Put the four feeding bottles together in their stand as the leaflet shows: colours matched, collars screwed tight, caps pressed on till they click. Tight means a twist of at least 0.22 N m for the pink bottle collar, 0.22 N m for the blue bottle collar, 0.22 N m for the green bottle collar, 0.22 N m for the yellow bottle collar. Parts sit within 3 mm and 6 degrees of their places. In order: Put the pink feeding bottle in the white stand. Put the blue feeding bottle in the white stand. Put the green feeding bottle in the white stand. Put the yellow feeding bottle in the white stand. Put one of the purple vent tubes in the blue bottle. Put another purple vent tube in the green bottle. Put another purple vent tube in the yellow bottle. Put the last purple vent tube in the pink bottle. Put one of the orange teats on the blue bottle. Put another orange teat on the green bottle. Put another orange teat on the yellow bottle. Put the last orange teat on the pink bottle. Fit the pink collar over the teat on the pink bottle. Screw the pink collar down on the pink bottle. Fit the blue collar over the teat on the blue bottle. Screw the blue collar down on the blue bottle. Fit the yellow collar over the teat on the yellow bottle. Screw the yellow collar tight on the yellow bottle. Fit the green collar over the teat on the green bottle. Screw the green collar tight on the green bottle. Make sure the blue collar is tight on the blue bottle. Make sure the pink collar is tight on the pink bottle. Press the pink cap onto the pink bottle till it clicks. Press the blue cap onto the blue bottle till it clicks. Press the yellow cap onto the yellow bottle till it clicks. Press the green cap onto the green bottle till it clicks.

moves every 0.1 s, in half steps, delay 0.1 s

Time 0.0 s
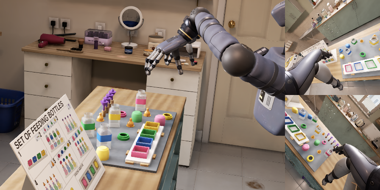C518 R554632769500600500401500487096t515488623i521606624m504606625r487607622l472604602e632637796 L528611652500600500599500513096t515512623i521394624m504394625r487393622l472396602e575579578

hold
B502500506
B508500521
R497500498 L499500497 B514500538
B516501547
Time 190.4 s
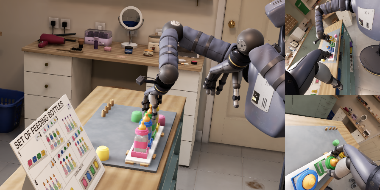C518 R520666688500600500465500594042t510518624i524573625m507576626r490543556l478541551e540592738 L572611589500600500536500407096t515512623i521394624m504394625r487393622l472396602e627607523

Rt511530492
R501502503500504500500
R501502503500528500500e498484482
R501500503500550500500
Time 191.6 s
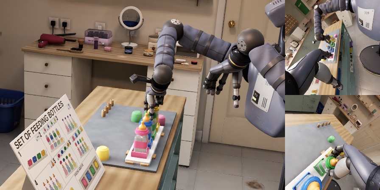C518 R521666688499600500482500598042t515517624i524573625m506575626r490543556l478541551e540590736 L572611589500600500536500407096t515512623i521394624m504394625r487393622l472396602e627607523

R500500500500466500500t507525494i498489497m500488496
R497500501500478500500t500510499i500495499m500496499
R498500499500490500500t495500500i501500500m500502500
Rt494498500i500501500m500503500
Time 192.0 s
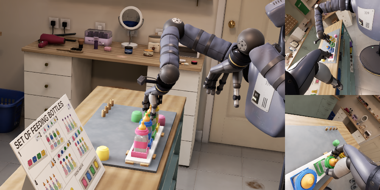C518 R521666688500600500462500592043t520516625i524574625m506574625r490543556l478541551e541589738 L572611589500600500535500407096t515512623i521394624m504394625r487393622l472396602e627607523

R500496500t496500500
R500474500500502500500t498499500i500502500m500502500
R499450497t499495499i500506500m500506500r500499501l500499501
R498440482500486500500t500494499i500508500m500507500r500500503l501497503e512464496
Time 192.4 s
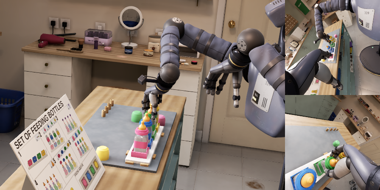C518 R520662688499600500461500592048t515514625i524576625m506578625r490543556l478541551e542587739 L572611589500600500536500407096t515512623i521394624m504394625r487393622l472396602e627607523

R493440460500466500500t500496500m501504500r500499504l500498505
R488464435500446500500t500499500r500497504
R484492418502432501500r500498504l500500502
R486508426500438500500t500501500r500498504l500501503
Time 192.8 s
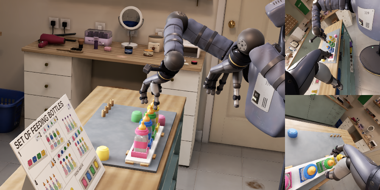C518 R518652677500600499435500576059t515509624i524583625m507583625r490540561l478539556e542582733 L572611589500600500536500407096t515512623i521394624m504394625r487393622l472396602e627607523

R490512446500452500500r500500502
R495510471500474500500r500500502l501500502e498498489
Rr500500502
Rr500500502l501500501
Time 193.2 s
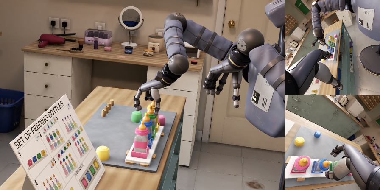C518 R517654667500600500416500554058t515510624i524583625m507583625r490540564l479539558e541582730 L572611589500600500536500407096t515512623i521394624m504394625r487393622l472396602e627607523

Rl500500501
Rt500501500i500499500
R497510501500498500500
R497522501
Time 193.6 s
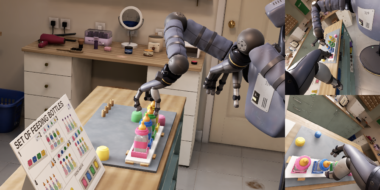C518 R516655667500600500416500554058t515511624i524583625m507583625r490540566l479539559e541582730 L572611589500600500536500407096t515512623i521394624m504394625r487393622l472396602e627607523

R500532500
R500536500
R500534500
R500528500
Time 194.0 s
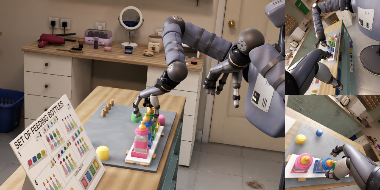C518 R516662667500600500416500554057t515511624i524583625m507583625r490540566l479539559e539586729 L572611589500600500536500407096t515512623i521394624m504394625r487393622l472396602e627607523

R500520500
R500514500t500504500i500496500m500497500
Rt500505500i500495500m500495500
Rt500505500i500495500m500495500
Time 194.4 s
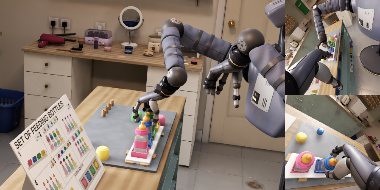C518 R516666667500600500416500554051t515514624i524579625m507580625r490540566l479539559e539588729 L572611589500600500536500407096t515512623i521394624m504394625r487393622l472396602e627607523

R500500500t500504500i500495500m500495500
Rt500504500i500495500m500495500
Rt500499500i500501500m500495500
Rt500503500i500499500m500498500
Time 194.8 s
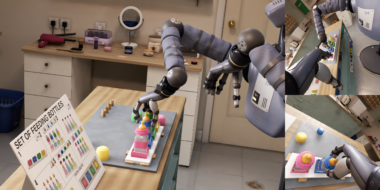C518 R516666667500600500416500554046t515515624i524576625m507575626r490540566l479539559e538588729 L572611589500600500536500407096t515512623i521394624m504394625r487393622l472396602e627607523

Rt501515498i499493499m499494498r500501498l500500498
Rt502527495i499487498m499490497r500500497
Rt502530493i499486497m499487496r500500497l501500497
Rt502528493r500500497
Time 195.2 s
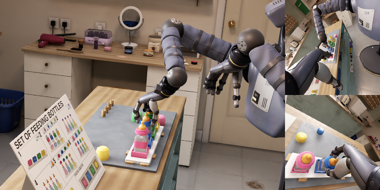C518 R516666667500600500416500554042t515518624i524575625m506575625r490540563l479539557e538588729 L572611589500600500536500407096t515512623i521394624m504394625r487393622l472396602e627607523

Rt502529492i498484496m500485495r500500497l501501498
R500500500500502500500r500500497l500500498
R500500500500512500500r500500497l500500498
R500502500500526500500
R500502500500540500500i498485497r500501498l500501498e494500470
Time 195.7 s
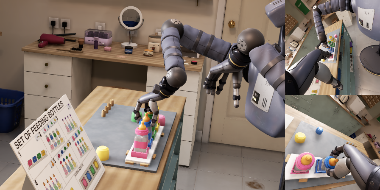C518 R516666667500600500421500562042t514517624i524574625m506574625r491540559l479540554e538589727 L572611589500600500536500407096t515512623i521394624m504394625r487393622l472396602e627607523

R500500500500548500500
R499500502500548500500t506530492r499501498l500501498
R501502503500542500500t511530493
R503502502500526500500t515530493r500501499l500501499
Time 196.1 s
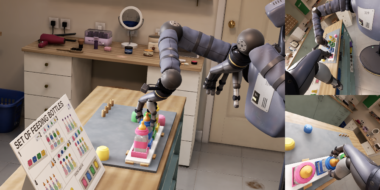C518 R516666667500600500446500584041t505518623i525572625m507575625r490541557l478541552e536590720 L572611589500600500536500407096t515512623i521394624m504394625r487393622l472396602e627607523

R502500501500512500500t517530493r500502499
Rt518531492
hold
R502500501500500500500t517531492
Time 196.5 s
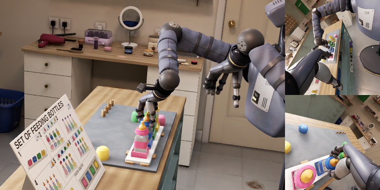C518 R516666667500600500449500586041t509517624i525572625m507575625r490543556l478542551e536591720 L572611589500600500536500407096t515512623i521394624m504394625r487393622l472396602e627607523

R502500501500488500500
R501500503500474500500
R499502502500466500500
R500502500500466500500t510526494i497489498m499488497e505490518
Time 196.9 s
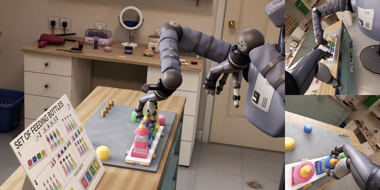C518 R516666667500600500434500575042t516517624i524573625m506574625r490543556l478542551e537590723 L572611589499600500536500407096t515512623i521394624m504394625r487393622l472396602e627607523

R500500500500478500500t501510499i499495499m500496499
R498500499500492500500t494500500i501500500m501502500
Rt494498500i501501500m501503500
R500498500t496500500
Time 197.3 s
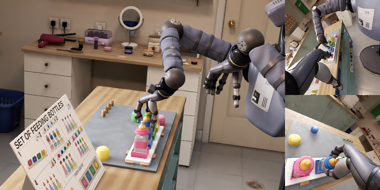C518 R516666667500600500427500568046t514514625i525575625m506576625r490543556l478542551e538589725 L572611589500600500536500407096t515512623i521394624m504394625r487393622l472396602e627607523

R502480501t499499500i500502500m500502500
R501462498t500495499i500506500m500506500r500499501l500499501
R496454481500492500500t501494499i499508500m500507500r500497503l500500503
R491454458500478500500t501497500i499506500m500505500r500498506l501498505
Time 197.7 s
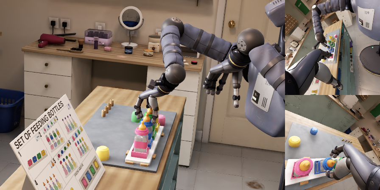C518 R516659666500600500425500566056t513510624i524581625m506582625r490541557l478541552e539586725 L572611589500600500536500407096t515512623i521394624m504394625r487393622l472396602e627607523

R489466433500464500500t501500500l500499503
R485484416500456500500r500500503l501498503e500490457
R486494426500462500500t501501500r500500502l501499503
R489496447500472500500r500500502
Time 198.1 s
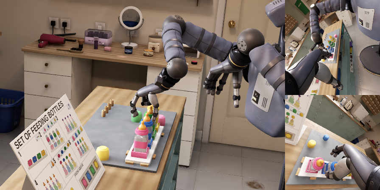C518 R513654650500600500410500543059t514510624i524583625m506583625r490540563l479539557e539583717 L572611589500600500536500407096t515512623i521394624m504394625r487393622l472396602e627607523

R494498472499484502500r500500502l500500502
Rr500500502
Rr500500502l500500501
hold
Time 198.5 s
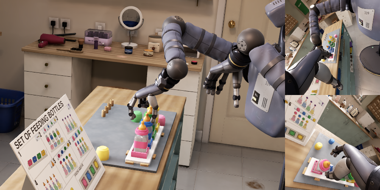C518 R512654646500600500407500536058t515510624i524583625m506583625r490540565l479539559e538584715 L572611589500600500536500407096t515512623i521394624m504394625r487393622l472396602e627607523

R500502500t500501500m500499500
R500512500
R500522500
R500532500
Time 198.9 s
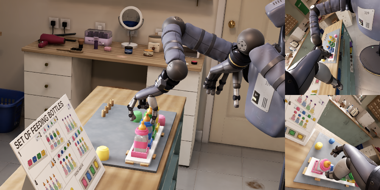C518 R512657646500600500407500536057t515511624i524583625m506583625r490540566l479539560e538585715 L572611589500600500536500407096t515512623i521394624m504394625r487393622l472396602e627607523

R500536500
R500534500
R500528500
R500520500
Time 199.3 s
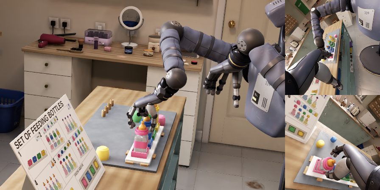C518 R512664646500600500407500536057t515511624i524583625m506583625r490540566l479539560e536589714 L572611589500600500536500407096t515512623i521394624m504394625r487393622l472396602e627607523

R500514500t500504500i500497500m500497500e499500497
Rt500505500i500495500m500495500
Rt500505500i500495500m500495500
Rt500504500i500495500m500495500
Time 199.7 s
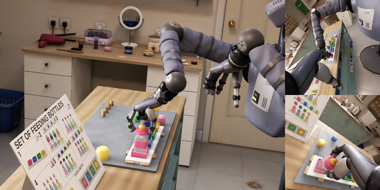C518 R512666646500600500407500536049t515515624i524579625m506578625r490540566l479539560e536589713 L572611589500600500536500407096t515512623i521394624m504394625r487393622l472396602e627607523

Rt500504500i500495500m500495500
Rt500499500i500495500m500498500
Rt500504500i500498500
Rt501516498i499494499m500494498r500501498l500500498
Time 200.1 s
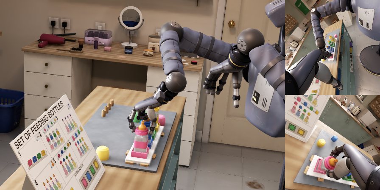C518 R512666646500600500407500536046t515515624i524575626m506576625r490540566l479539560e536589713 L572611589500600500536500407096t515512623i521394624m504394625r487393622l472396602e627607523

Rt502527495i499490498m500489497r500500497l501500497
Rt503529493i499487497m499487496r500500497
Rt502530492i498484496m499485495r500500497l501501497
Rr500500497
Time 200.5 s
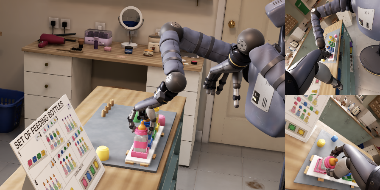C518 R512666646500600500407500536042t515518624i524575625m506575625r490540562l479539556e536589713 L572611589500600500536500407096t515512623i521394624m504394625r487393622l472396602e627607523

Rr500500497l500500498
R500500500500512500500i499485497m500485496r500500497l500500498
R500502500500526500500
R500502500500540500500r500501497l500501498
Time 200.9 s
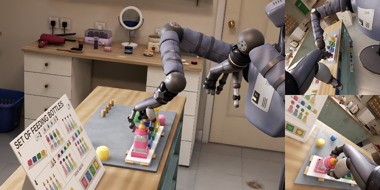C518 R512666646500600499411500545042t514518624i524574625m506575625r490540559l479540553e536590711 L572611589500600500536500407096t515512623i521394624m504394625r487393622l472396602e627607523

R500502500500548500500
R500502500500548500500
R501502503500542500500t509529492r499501499l500501499e501506469
R501502503501526498500t513530492m499484495
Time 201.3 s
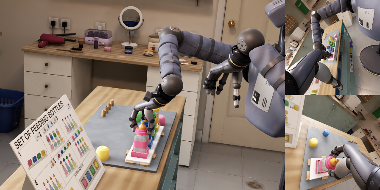C518 R512666646500600499431500572041t508518624i525573625m507575625r490541557l479541552e536592704 L572611589500600500536500407096t515512623i521394624m504394625r487393622l472396602e627607523

hold
Rt514530492r500502499
hold
R502502501500500500500
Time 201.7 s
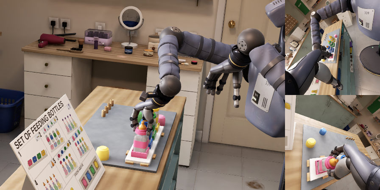C518 R512666646500600500433500574042t511518624i525573625m506575625r490543556l478542551e536592703 L572611589500600500536500407096t515512623i521394624m504394625r487393622l472396602e627607523

R500502500500488500500
R500502500500472500500
R499502502500464500500
R497500501500464500500t506524495i497487498m500488497
